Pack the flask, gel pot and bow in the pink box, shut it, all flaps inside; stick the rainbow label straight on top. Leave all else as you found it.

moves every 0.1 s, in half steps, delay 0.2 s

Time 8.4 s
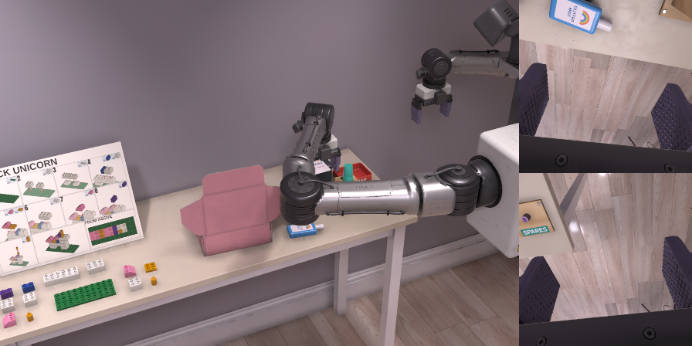C534 R624763716500600500592500539094e705728723 L533773658500600500592500539094e517739578

hold
B501500502
B502500509
B504500518
B506500527
B508500536
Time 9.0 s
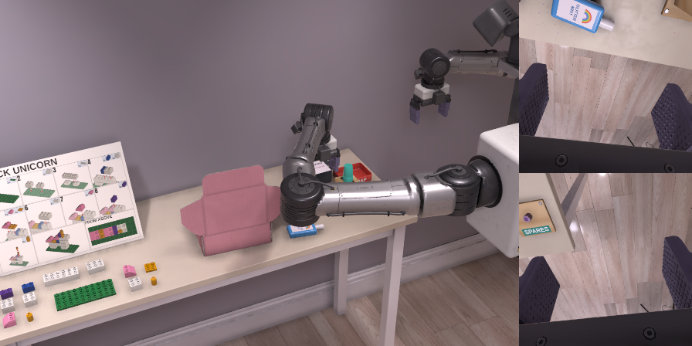C534 R622763716500600500591500541094e703728724 L532773656500600500591500541094e517739577

B509499545
B511499552
B513499558
B515497564
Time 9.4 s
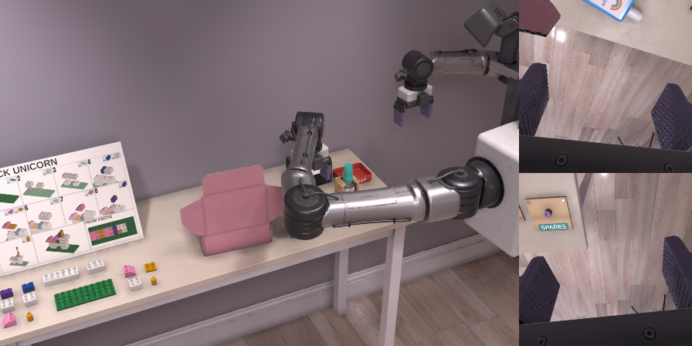C534 R607763713500600500586500551094e689728730 L525773643500600500586500551094e518739565

B517496570
B518496575
B518494578
B518493580
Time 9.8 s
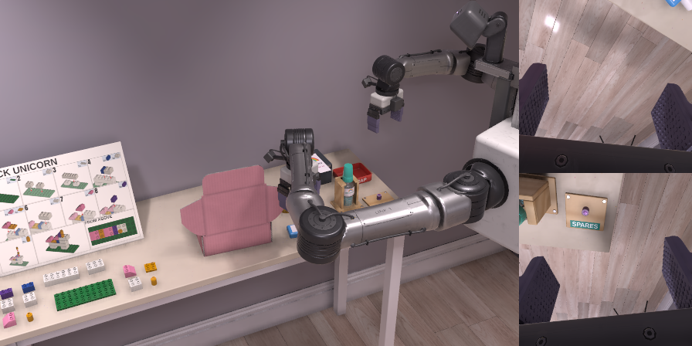C534 R584763706500600500574500567094e662728737 L517773621500600500574500567094e526739543

B518492582
B518490583
B517489582
B516489580
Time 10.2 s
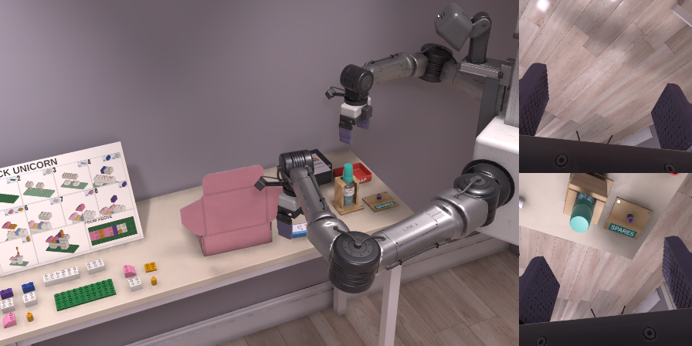C534 R559763691500600500556500583094e628728741 L515773592500600500556500583094e542739520

B515489577
B513488574
B511488570
B510489565
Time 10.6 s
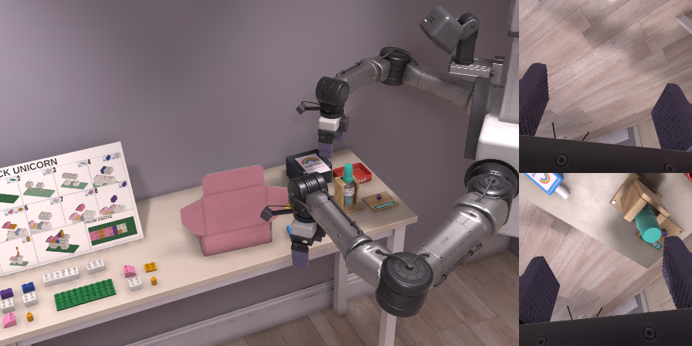C534 R541763673500600500535500594094e596728737 L521773566500600500535500594094e565739502

B508490558
B506491551
B505492543
B504494535
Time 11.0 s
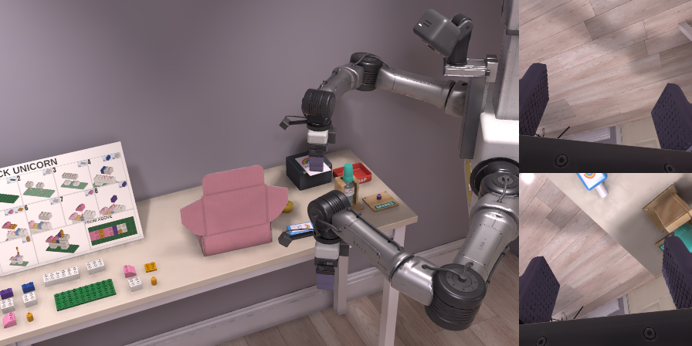C534 R532763656500600500517500599094e572728729 L532773548500600500517500599094e588739492

B503495527
B502497517
B501498508
hold
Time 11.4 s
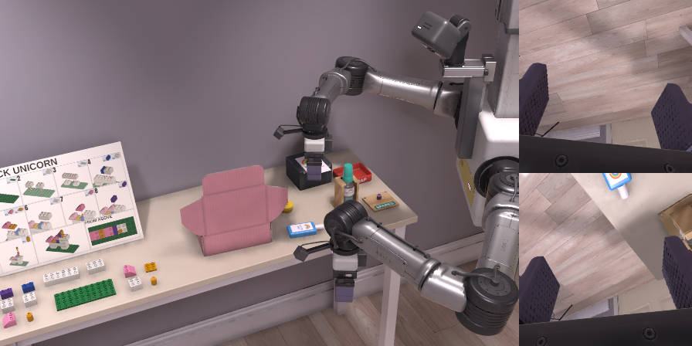C534 R529763647500600500507500600094e560728722 L540773539500600500507500600094e602739489

hold
hold
hold
hold
